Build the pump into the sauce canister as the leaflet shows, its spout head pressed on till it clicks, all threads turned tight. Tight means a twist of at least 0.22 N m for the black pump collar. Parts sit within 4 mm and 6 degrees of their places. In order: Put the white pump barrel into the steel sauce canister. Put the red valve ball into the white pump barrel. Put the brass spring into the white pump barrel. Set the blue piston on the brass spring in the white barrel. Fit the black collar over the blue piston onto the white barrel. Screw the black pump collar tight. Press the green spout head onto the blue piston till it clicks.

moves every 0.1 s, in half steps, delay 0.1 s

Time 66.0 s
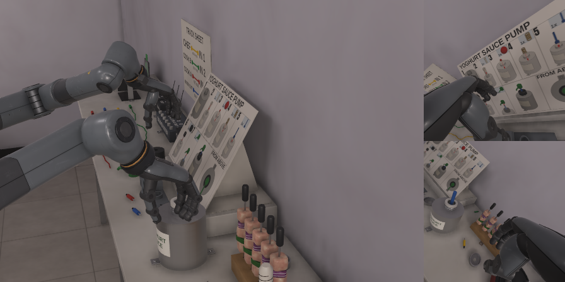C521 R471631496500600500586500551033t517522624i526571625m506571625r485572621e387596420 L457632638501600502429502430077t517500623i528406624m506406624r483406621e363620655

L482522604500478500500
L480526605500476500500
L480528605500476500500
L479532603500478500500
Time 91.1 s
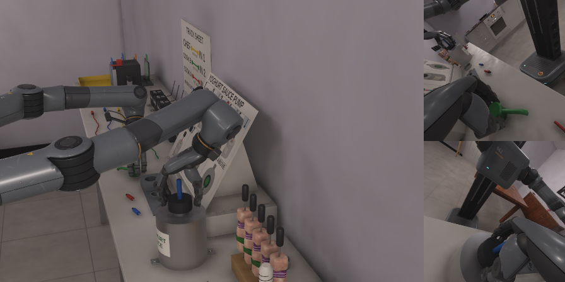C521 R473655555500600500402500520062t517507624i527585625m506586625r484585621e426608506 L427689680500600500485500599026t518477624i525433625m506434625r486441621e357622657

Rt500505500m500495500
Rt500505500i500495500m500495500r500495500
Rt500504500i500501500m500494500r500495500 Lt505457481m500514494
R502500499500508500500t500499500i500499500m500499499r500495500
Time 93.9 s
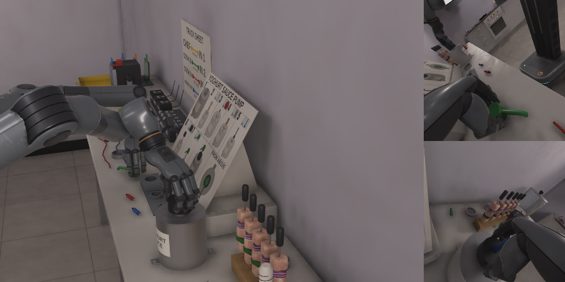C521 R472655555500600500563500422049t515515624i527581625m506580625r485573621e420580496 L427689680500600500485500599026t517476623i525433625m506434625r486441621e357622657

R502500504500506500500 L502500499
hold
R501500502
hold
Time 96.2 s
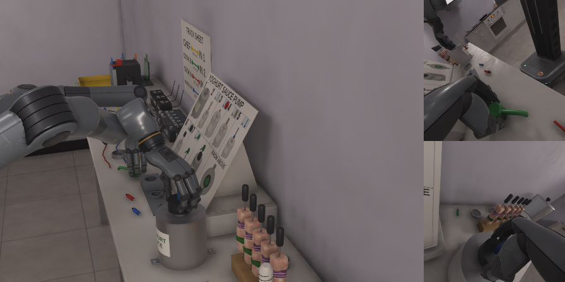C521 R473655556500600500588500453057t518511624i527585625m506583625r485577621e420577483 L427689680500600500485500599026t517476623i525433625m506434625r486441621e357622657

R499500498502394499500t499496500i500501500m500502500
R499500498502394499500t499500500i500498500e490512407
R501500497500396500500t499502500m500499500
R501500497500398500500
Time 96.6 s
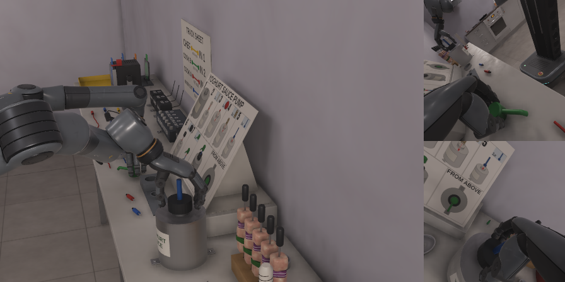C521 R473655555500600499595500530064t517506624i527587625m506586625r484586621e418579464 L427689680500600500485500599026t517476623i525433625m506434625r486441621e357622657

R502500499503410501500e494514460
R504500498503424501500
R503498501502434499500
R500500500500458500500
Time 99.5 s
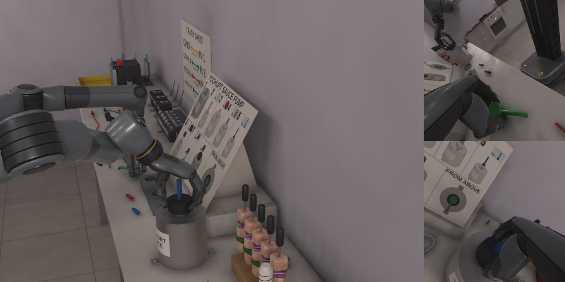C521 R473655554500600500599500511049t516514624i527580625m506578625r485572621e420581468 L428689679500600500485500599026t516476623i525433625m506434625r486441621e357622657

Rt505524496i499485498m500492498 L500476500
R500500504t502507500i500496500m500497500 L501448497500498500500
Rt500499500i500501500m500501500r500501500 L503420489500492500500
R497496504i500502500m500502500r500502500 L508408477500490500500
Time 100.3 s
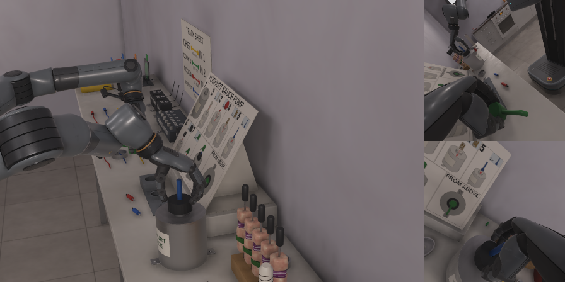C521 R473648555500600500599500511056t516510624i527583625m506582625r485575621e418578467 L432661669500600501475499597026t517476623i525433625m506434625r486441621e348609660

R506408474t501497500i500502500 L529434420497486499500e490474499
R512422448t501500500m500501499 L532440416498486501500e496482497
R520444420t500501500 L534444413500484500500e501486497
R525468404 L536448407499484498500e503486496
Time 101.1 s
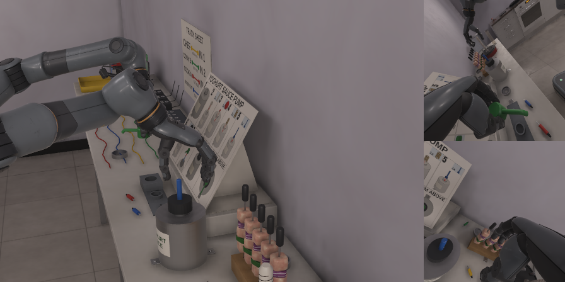C521 R480626525500600500599500511062t517507624i527586625m506586624r484586621e405577443 L446637631499600500453499588026t517476623i525433625m506434625r486441621e352602658

R513524445 L536468403499484498500e534490488
R507524471 L536472403500484500500
R503514489 L537476405500482500500
L538478404497484499500
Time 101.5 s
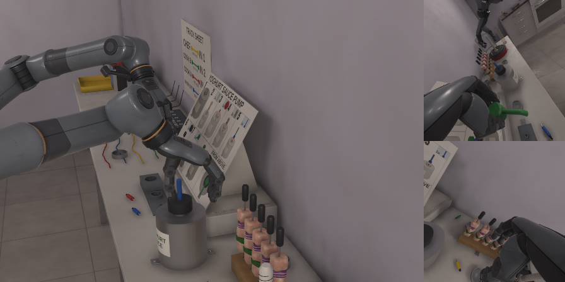C521 R482631515500600500599500511062t517507624i527586625m506586624r484586621e403579438 L453631612499600501444499583026t517476623i525433625m506434625r486441621e358600655

L537480402497484499500
L535484398499484498500e553486468
L537488397501486497500e555484463
L538492399499486498500e557486457
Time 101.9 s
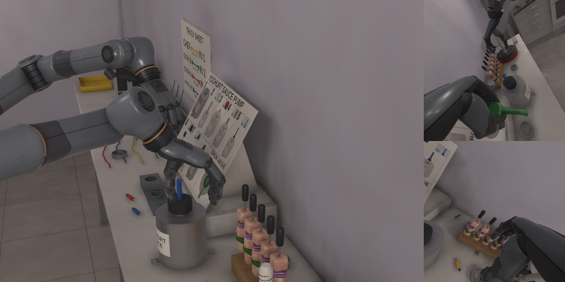C521 R483631515500600500599500511062t517507624i527586625m506586624r484586621e403580438 L462627587499600500433499574026t517476623i525433625m506434625r486441621e373598647

L538498399499486498500
L536506403500488500500
L535518410500488500500t506455479
L529528425499490498500
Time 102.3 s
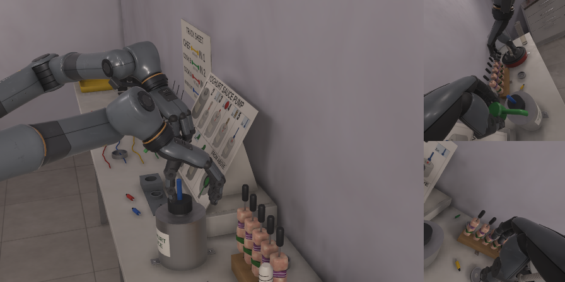C521 R483631515500600500599500511062t517507624i527586625m506586624r484586621e403580438 L470627565499600500426499567026t517476623i525433625m506434625r486441621e386596635

L518534454499494498500
R498500501 L508532482499496498500
L501522497
hold
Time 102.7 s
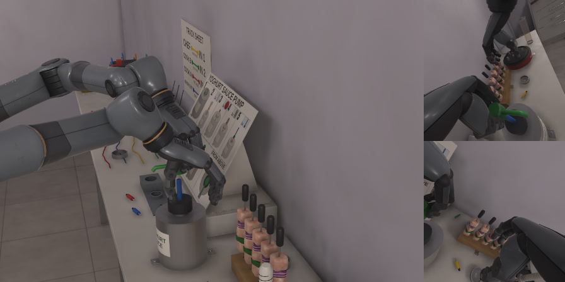C521 R482631514500600500599500511062t517507624i527586625m506586624r484586621e403580438 L473634556499600500423500564026t516476623i525433625m506434625r486441621e389599632

hold
hold
L497504499500494500500e496492502
L497508499500490500500
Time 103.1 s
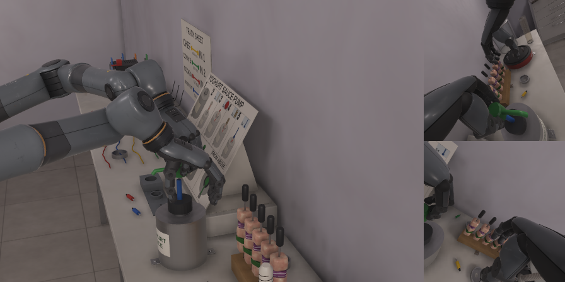C521 R482631515500600500599500511062t517507624i527586625m506586624r484586621e403580438 L473634556500600500423500563026t516476623i525433625m506434625r486441621e389598632

L497508499500492500500
L497508499500494500500
L499510498
L500512500
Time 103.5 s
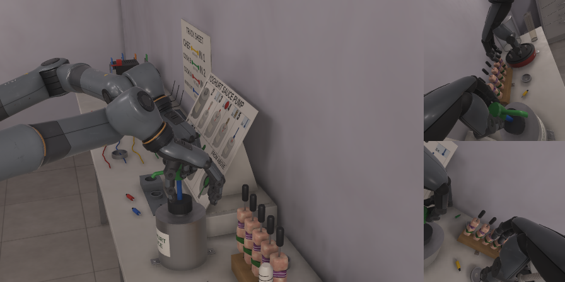C521 R482631515500600500599500511062t517507624i527586625m506586624r484586621e403580438 L472636556500600500419500559026t516476623i525433625m506434625r486441621e388598633

L500514500
L500514500
L498516501
L500520500
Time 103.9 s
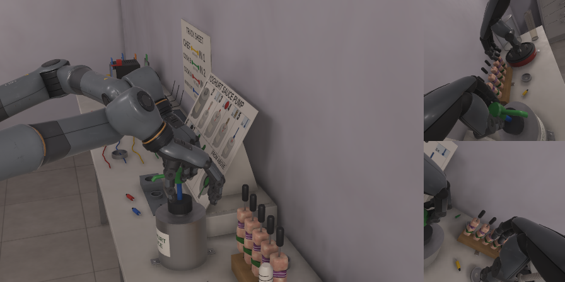C521 R482631515500600500599500511062t517507624i527586625m506586624r484586621e403580438 L472638556500600500419500559026t516476623i525433625m506434625r486441621e388599633

hold
L501516502
hold
Lt509455479m500517492
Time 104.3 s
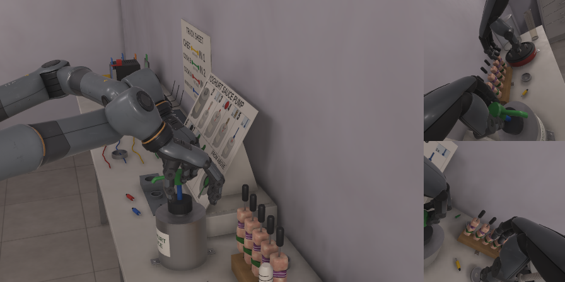C521 R482631515500600500599500511062t517507624i527586625m506586624r484586621e403580438 L472639556500600500419501559026t516476623i525433625m506434625r486441621e388599633

L500514500
L500520500
L500528500
L501534502
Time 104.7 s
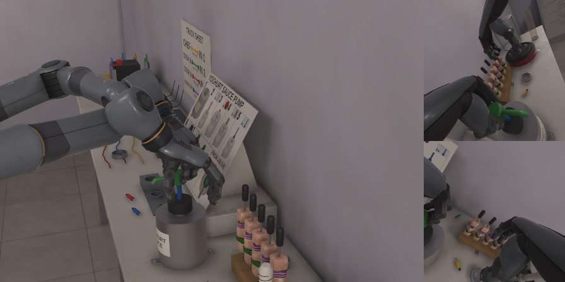C521 R482631515500600500599500511062t517507624i527586625m506586624r484586621e403580438 L472639556501600499419501559026t517476623i525433625m506434624r486441621e388599633

L501540502t506454478i498530487m500514495
hold
L501536502
L501520502
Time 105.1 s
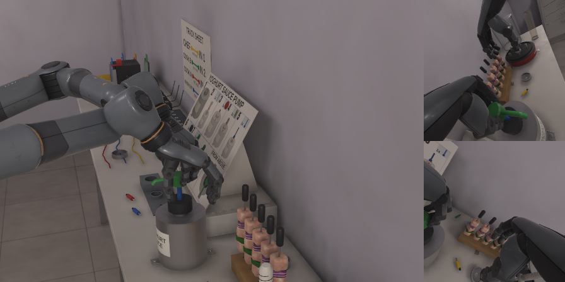C521 R482631515500600500599500511062t517507624i527586625m506586624r484586621e403580438 L472640556501600499419501559026t515476623i525434625m506433624r486441621e388600633

L501510502
L501504502
L501500502
hold
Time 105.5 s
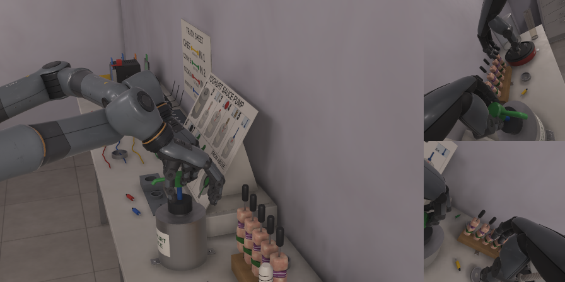C521 R482631514500600500599500511062t517507624i527586625m506586624r484586621e403580438 L472640556500600500419500559026t514476623i525433625m506433625r486441621e389600633

hold
L500500500
hold
Lt506464486i498523491m500512495
Lt502487497i499508498m500504499
Lt500501500i500499500m500499500r500499500
Lt500501500i500499500m500499500r500498500
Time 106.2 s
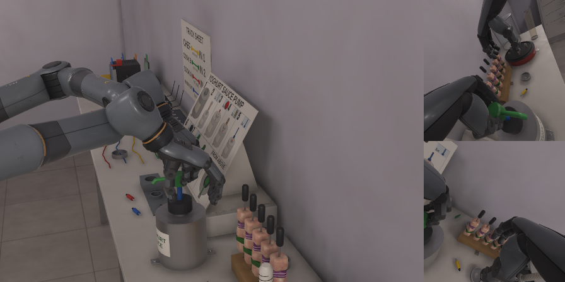C521 R482631515500600500599500511062t517507624i527586625m506586624r484586621e403580438 L473640556500600500419500559027t514476623i525433625m506432625r486441621e389600633

Lt500501500i500499500m500498500r500497500
Lt500501500i500498500m500498500r500497500
L498496501t501505500i500495500m500495500r499493500
L498478501t502509500i501490499m500490500r499487500
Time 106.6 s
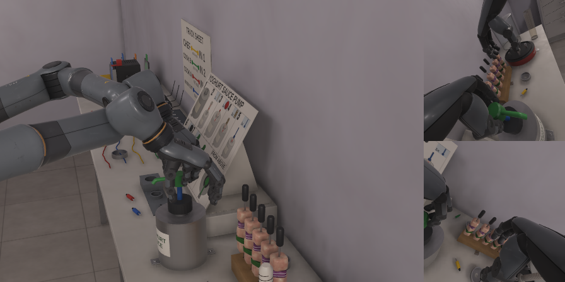C521 R482631515500600500599500511062t517507624i527586625m506586624r484586621e403580438 L473640556500600500419500559033t514479623i526430625m506429625r486437621e389600633

L498458501i501490499m500490499r499487500e497476495
L490434508i501494499m500495499r499488500
L480420518t501501500i500498500
L462424535
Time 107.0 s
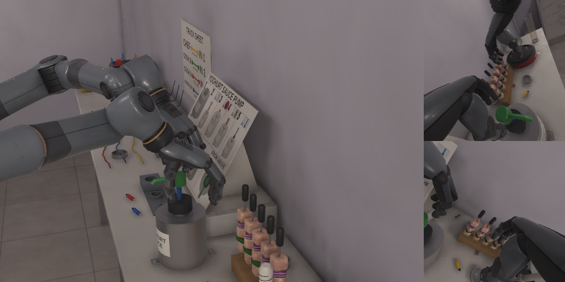C521 R483631514500600500599500511062t517507624i527586625m506586624r484586621e403580438 L471627558500600500419500559051t516487623i527420624m506420624r485421621e386594633

L448440547
L443460554
L447480550
L460498536
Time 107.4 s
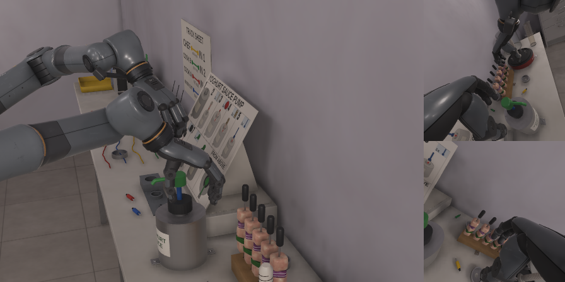C521 R482631515500600500599500511062t517507624i527586625m506586624r484586621e403580438 L459617568500600500419500559051t516487623i527420625m506420624r484420621e376592643

L477508520e473494517
L490510508e486496508
hold
hold
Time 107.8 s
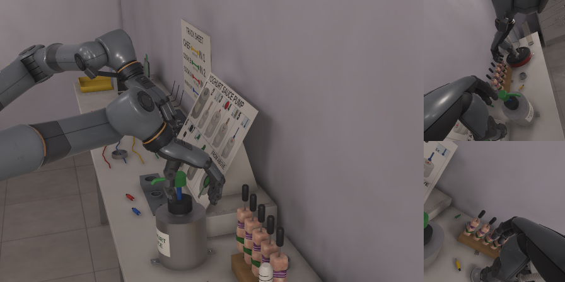C521 R482631515500600500599500511062t517507624i527586625m506586624r484586621e403580438 L456619571500600500419500559051t516487623i527420625m506420624r484420621e372591645

hold
hold
hold
hold
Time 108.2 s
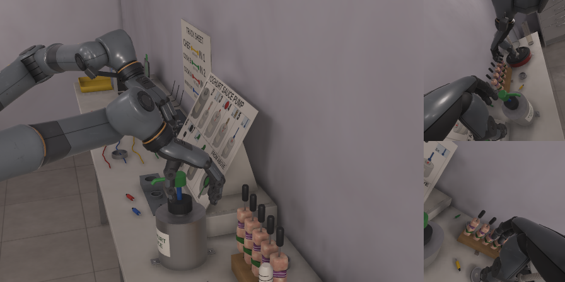C521 R482631515500600500599500511062t517507624i527586625m506586624r484586621e403580438 L456619571500600500419500559051t516487623i527420625m506420624r484420621e372591645

hold
hold
hold
hold
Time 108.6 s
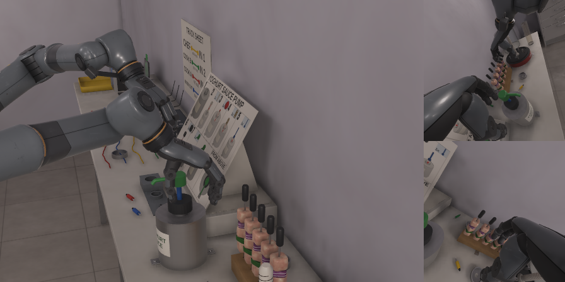C521 R482631515500600500599500511062t517507624i527586625m506586624r484586621e403580438 L456619571500600500419500559051t516487623i527420625m506420624r484420621e372591645

done
